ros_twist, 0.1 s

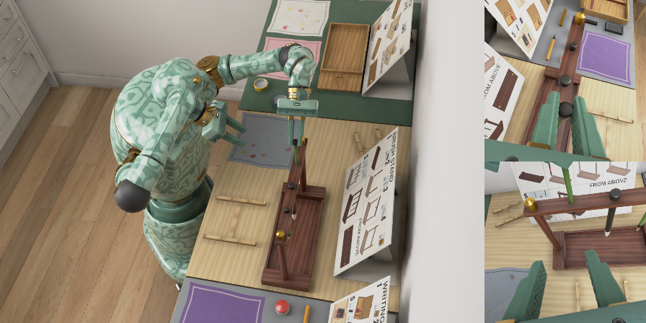R 420 -58 403, 64 28 -72, 40 -92 -1, 42. L 575 -17 405, 23 -71 -67, -95 -30 -1, 14. Base. Camera 1033 -888 1627, -37 49 -79, 87 47 -12

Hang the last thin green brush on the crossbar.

right_twist: {linear: {x: 0.000, y: 0.000, z: 0.000}, angular: {x: 0.00, y: 0.00, z: 0.00}}
right_gripper: {position: 0.042}
left_twist: {linear: {x: 0.005, y: 0.004, z: -0.215}, angular: {x: 0.00, y: 0.00, z: 0.00}}
left_gripper: {position: 0.000}
cmd_vel: {linear: {x: 0.000, y: 0.000}, angular: {z: 0.00}}
